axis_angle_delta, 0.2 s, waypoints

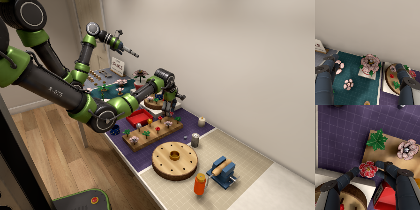R 646 81 60, 0 0 -100, -78 -62 0, 36, tips 0 -27 145, 12 26 146, -12 27 147. L 519 453 301, 68 35 -64, 46 -89 0, 126, tips 0 75 145, 12 -74 147, -12 -74 147. Base. Camera 301 -690 597, 29 81 -50, 94 -34 -1

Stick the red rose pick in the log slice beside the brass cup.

right position: 0.0 0.1 2.0; gripper: 2.2; thumb: 0.0 0.3 -0.1; index: 0.0 -0.4 -0.1; middle: 0.0 -0.2 0.0
left position: 0.0 0.0 0.0
base: 0.0 0.0 0.0
